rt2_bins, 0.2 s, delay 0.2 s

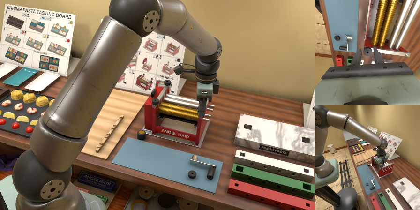R 544 -231 161, 0 -1 -100, 97 25 0, 35. Base. Camera -286 -372 777, 76 28 -59, 35 -94 2

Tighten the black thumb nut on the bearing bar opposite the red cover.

0 128 128 128 128 128 84 255 128 128 128
